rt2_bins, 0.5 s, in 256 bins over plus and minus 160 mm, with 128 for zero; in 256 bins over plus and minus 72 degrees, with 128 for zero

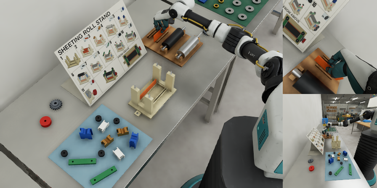R 436 -715 64, -1 0 -100, 94 -34 -1, 0, tips 16 41 124, 22 55 126, 5 52 124, -12 49 121, -28 50 109. Base. Camera 370 498 1233, 8 -57 -82, -99 -13 0

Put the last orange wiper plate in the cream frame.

0 147 197 174 128 137 134 255 128 128 128 128 128 128 128 128 128 128 128 128 128 128 128 128 128 128
